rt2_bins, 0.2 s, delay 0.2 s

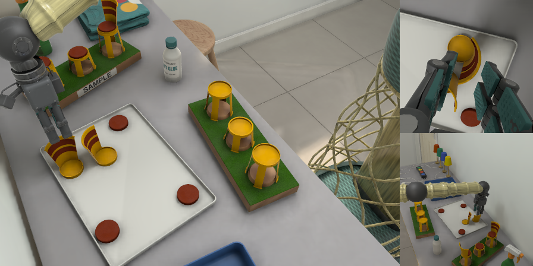R 1011 -225 128, -3 15 -99, 15 -98 -16, 34. Base. Camera 941 434 797, -26 -58 -77, -91 41 0

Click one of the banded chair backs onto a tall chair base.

0 128 128 128 128 128 128 177 128 128 128
